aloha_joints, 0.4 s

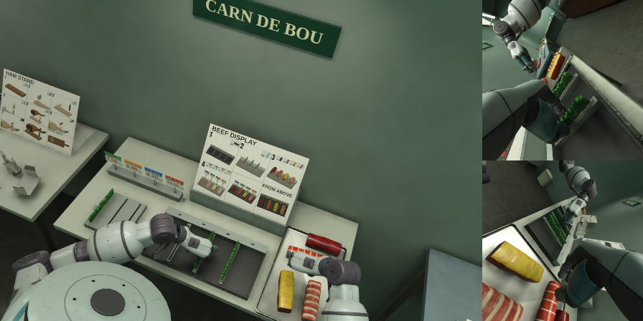R joints 40 49 -16 106 82 -72 -79, 682 -302 144, 50 3 -87, -5 100 0, 22, tips 21 37 153, 30 79 155, 6 79 154. L joints 41 40 -40 119 51 -58 -45, 611 62 62, 49 -1 -87, -7 100 -5, 7, tips 21 -42 153, 30 -69 156, 6 -70 154. Torso joints 524. Base. Camera -109 -258 1492, 63 20 -75, 41 -90 11
[0.714, 0.695, -0.706, 2.076, 0.891, -1.012, -0.784, 0.06, 0.021, -0.042, 0.153, 0.030, -0.069, 0.156, 0.006, -0.070, 0.154, 0.694, 0.849, -0.275, 1.845, 1.426, -1.258, -1.376, 0.18, 0.021, 0.037, 0.153, 0.030, 0.079, 0.155, 0.006, 0.079, 0.154, 0.524, 0.000, 0.000, 0.000]

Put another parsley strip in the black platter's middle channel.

[0.734, 0.698, -0.694, 2.098, 0.904, -1.044, -0.767, 0.18, 0.021, -0.035, 0.153, 0.030, -0.079, 0.155, 0.006, -0.078, 0.154, 0.695, 0.850, -0.275, 1.846, 1.427, -1.258, -1.376, 0.18, 0.021, 0.037, 0.153, 0.030, 0.079, 0.155, 0.006, 0.079, 0.154, 0.523, 0.000, 0.000, 0.000]
